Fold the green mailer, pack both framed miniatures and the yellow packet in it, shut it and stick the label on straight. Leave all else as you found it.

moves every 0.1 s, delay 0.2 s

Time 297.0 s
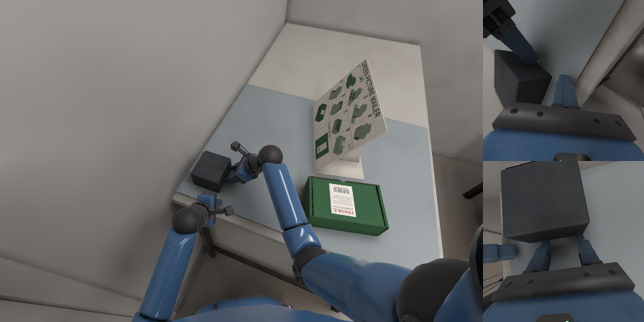C553 R488685371444579523539500592050e541648281 L478688345526574562493565425000e441653233

R498500502
R510493497501502501500
R522486492500504501500 L503507498
R527477487500506500500 L503493498
R525469484500506500500 L503476497
R522462480500506500500 L501461492
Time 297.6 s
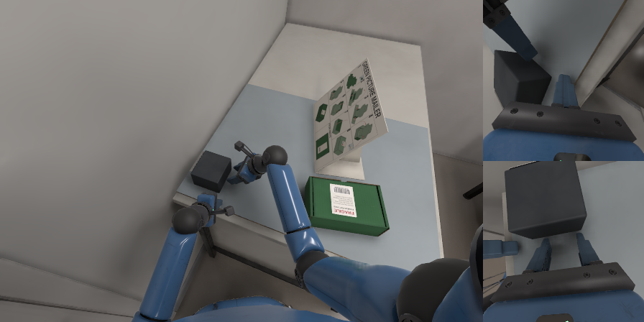C553 R493682369444579525541500591050e544649277 L479688345527574561493565424000e441653233

R519459476500506500500 L498459482499500499540
R514462469500507500500 L497459474500500499540
R509467463500507500500 L497458471500500500540
R505471461499506500500 L497460470500500500540
R503476462499506500500 L498463473500500500540
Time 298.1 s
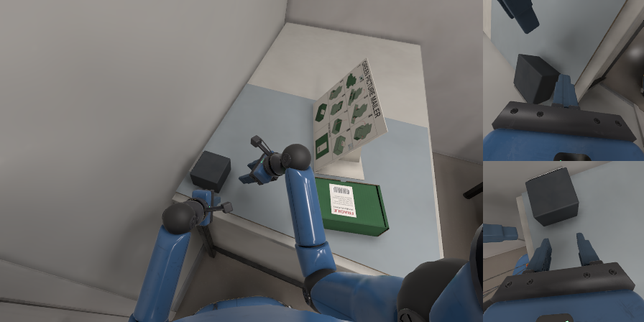C553 R503662356448579533552499585050e547652267 L478670337528575560493564423000e440653230

R503481468500505500500 L498469477
R502485475500503500500 L499476482
R501491486499502500500 L499487490
hold
R499500500 L500500501
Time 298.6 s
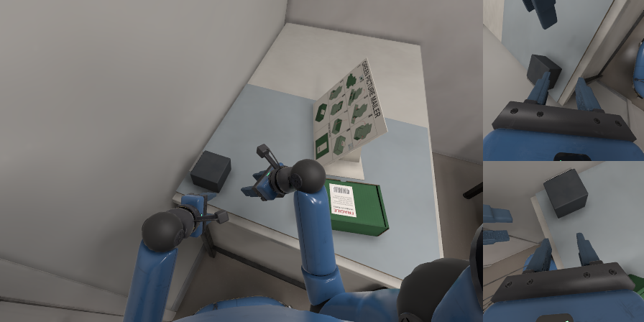C553 R505650339451578538560499580050e548653255 L477653325528575560493564423050e438653227

hold
hold
hold
R500500498
R500500497
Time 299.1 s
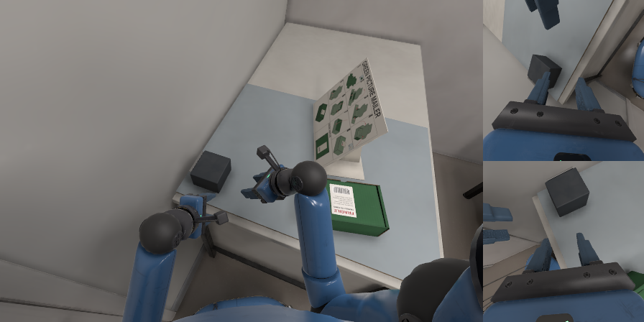C553 R505649337451579538561500579050e548653255 L477651323528575560493563423050e438653227

hold
hold
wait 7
R500499500
hold
hold
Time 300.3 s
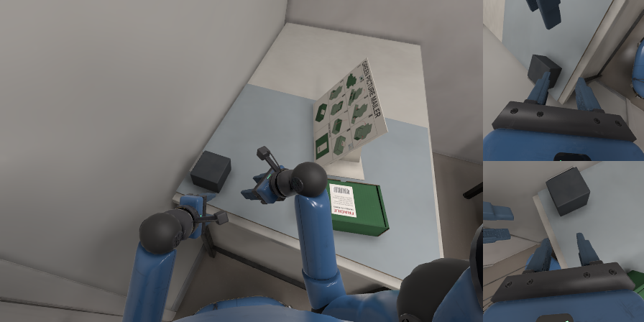C553 R505649336451579538561500579050e549654254 L477651323528575560493563423050e438653227

hold
hold
hold
hold
hold
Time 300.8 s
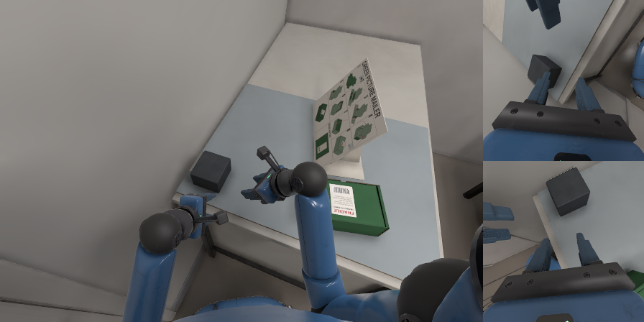C553 R505649336451579538561500579050e549654254 L477651323528575560493563423050e438653227

done
